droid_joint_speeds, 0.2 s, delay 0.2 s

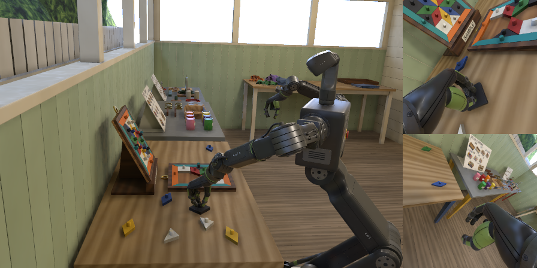R joints 114 98 -87 133 75 -89 53, 347 -407 226, 1 1 -100, 93 -36 0, 31, tips 15 24 124, 24 70 125, 6 70 125, -10 40 66, -22 39 59. L joints 1 101 -29 119 62 -26 37, 391 404 28, 0 -1 -100, -99 15 0, 6, tips 15 -35 124, 24 -55 125, 6 -56 125, -10 -40 64, -21 -39 57. Torso joints 361. Base. Camera -149 1552 666, 41 -87 -27, -90 -44 3

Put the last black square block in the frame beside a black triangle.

[0.00, -0.01, 0.00, 0.00, 0.00, 0.00, 0.01, 0.67, 0.000, 0.000, 0.000, 0.000, 0.000, 0.000, 0.000, 0.000, 0.000, 0.000, 0.000, 0.000, 0.000, 0.000, 0.000, 0.07, 0.00, 0.36, 0.13, 0.10, -0.45, 0.23, 1.00, -0.003, 0.006, 0.003, 0.000, 0.000, 0.000, 0.000, 0.000, 0.000, 0.000, 0.000, -0.006, -0.002, 0.003, -0.007, 0.000, 0.000, 0.000, 0.00]
